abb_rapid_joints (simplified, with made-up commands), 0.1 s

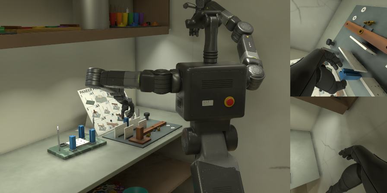R joints 128 15 -84 49 -94 95 -145, 566 -114 1407, 0 0 -100, 100 0 0, 96, tips 15 -12 123, 21 106 124, 4 106 125, -13 107 122, -28 104 102. L joints 93 65 -115 95 95 -28 -33, 513 329 918, 22 16 -96, -59 81 0, 35, tips 15 -22 125, 24 -71 125, 6 -72 125, -10 -40 66, -22 -39 60. Torso joints 349. Base. Camera -1399 559 1515, 96 -18 -24, -18 -98 -1
T_ROB_R: MoveAbsJ [128.0,14.5,-84.0,49.2,-93.5,94.8,-145.4], v10, fine, tool0;
T_ROB_R: g_MoveTo 96.0;
T_ROB_R: Set_thumb [14.9,-12.0,123.1];
T_ROB_R: Set_index [21.1,105.6,124.2];
T_ROB_R: Set_middle [3.9,106.3,125.3];
T_ROB_R: Set_ring [-12.5,106.7,121.6];
T_ROB_R: Set_little [-28.1,104.3,102.2];
T_ROB_L: MoveAbsJ [93.1,65.0,-115.0,95.1,94.5,-27.7,-33.1], v10, fine, tool0;
T_ROB_L: g_MoveTo 34.7;
T_ROB_L: Set_thumb [14.7,-21.8,124.6];
T_ROB_L: Set_index [23.6,-71.5,125.2];
T_ROB_L: Set_middle [6.2,-71.7,125.4];
T_ROB_L: Set_ring [-10.1,-40.3,66.3];
T_ROB_L: Set_little [-21.6,-38.7,59.7];
Set_torso [348.5];
Set_base [0.0,0.0,0.0];

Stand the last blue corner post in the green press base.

T_ROB_L: MoveAbsJ [90.7,64.2,-115.1,94.0,94.1,-25.5,-33.5], v150, fine, tool0;
T_ROB_L: g_MoveTo 30.4;
T_ROB_L: Set_thumb [14.7,-25.8,124.6];
T_ROB_L: Set_index [23.6,-69.5,125.2];
T_ROB_L: Set_middle [6.2,-68.7,125.4];
T_ROB_L: Set_little [-21.4,-38.7,59.7];
Set_base [0.1,0.0,0.0];
